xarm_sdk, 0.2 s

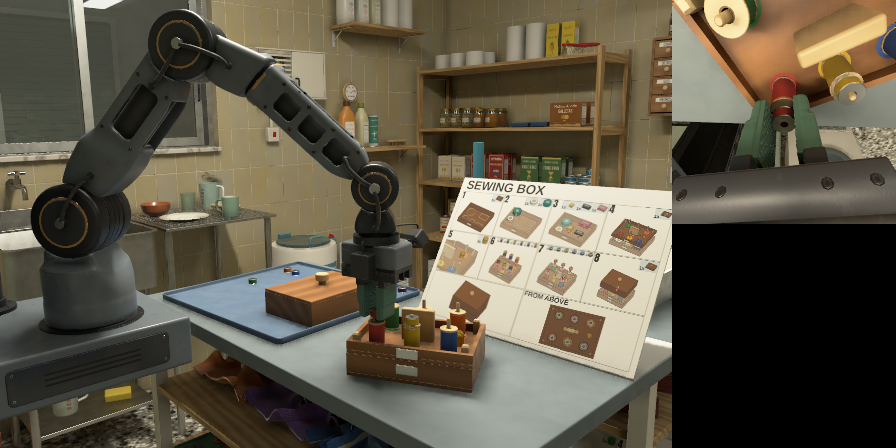R 375 -336 102, 0 0 -100, 23 -97 0, 20. Base. Camera -229 -947 381, 64 75 -17, 76 -65 -2
arm.set_servo_cartesian([375.4, -335.7, 101.8, 179.9, -0.1, 13.0])
arm.set_gripper_position(179)
base.move(0.0, 0.0, 0.0)

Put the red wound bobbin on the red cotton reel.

arm.set_servo_cartesian([375.4, -335.8, 95.6, 180.0, -0.1, 13.0])
arm.set_gripper_position(151)
base.move(0.1, 0.0, 0.0)
